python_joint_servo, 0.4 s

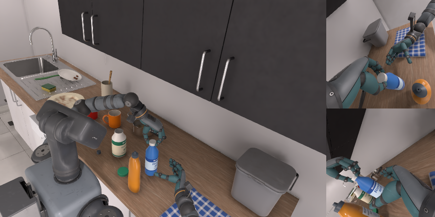R joints 88 69 -114 113 -129 -25 -65, 441 -73 141, -8 100 -2, 100 8 0, 94, tips 15 -8 124, 21 101 125, 4 101 125, -12 101 121, -28 100 105. L joints 107 34 -75 97 97 -76 16, 450 20 225, 0 0 -100, -64 77 0, 25, tips 15 -26 124, 24 -65 126, 5 -67 125, -10 -43 56, -22 -41 51. Torso joints 708. Camera -140 -519 872, 66 56 -51, 68 -73 9
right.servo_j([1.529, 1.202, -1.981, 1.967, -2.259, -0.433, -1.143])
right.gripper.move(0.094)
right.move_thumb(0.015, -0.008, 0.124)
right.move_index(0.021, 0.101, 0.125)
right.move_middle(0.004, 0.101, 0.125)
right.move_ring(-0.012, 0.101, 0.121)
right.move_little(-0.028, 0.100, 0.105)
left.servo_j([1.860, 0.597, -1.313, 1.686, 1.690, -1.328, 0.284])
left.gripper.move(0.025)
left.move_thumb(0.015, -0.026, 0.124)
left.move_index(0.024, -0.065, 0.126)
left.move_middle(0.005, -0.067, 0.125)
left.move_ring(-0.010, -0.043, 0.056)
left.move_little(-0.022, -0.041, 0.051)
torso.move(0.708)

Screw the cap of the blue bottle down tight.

right.servo_j([1.534, 1.203, -1.982, 1.969, -2.260, -0.430, -1.139])
right.move_little(-0.028, 0.101, 0.104)
left.servo_j([1.986, 0.560, -1.441, 1.770, 1.487, -1.422, 0.894])
left.gripper.move(0.010)
left.move_thumb(0.019, -0.058, 0.111)
left.move_index(0.021, -0.047, 0.119)
left.move_middle(0.005, -0.052, 0.119)
left.move_ring(-0.011, -0.043, 0.055)
left.move_little(-0.021, -0.041, 0.051)
torso.move(0.707)
